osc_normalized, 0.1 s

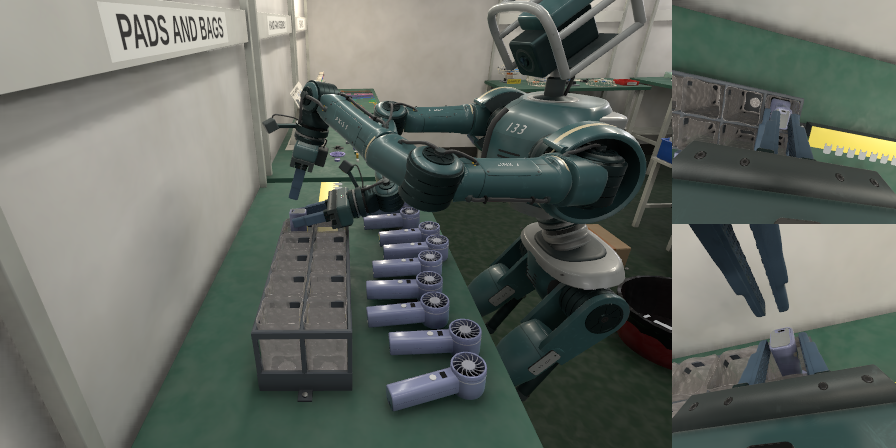R 585 83 957, 97 0 -25, 0 -100 0, 42. L 591 84 1019, 30 0 -95, -1 -100 0, 13. Base. Camera 483 903 1351, 2 -89 -45, -100 -1 -2

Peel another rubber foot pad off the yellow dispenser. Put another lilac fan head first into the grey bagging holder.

[-0.033, -0.001, 0.013, 0.000, 0.000, 0.000, 0.23, 0.000, 0.000, 0.000, 0.000, 0.000, 0.000, 0.77, 0.000, 0.000, 0.000]
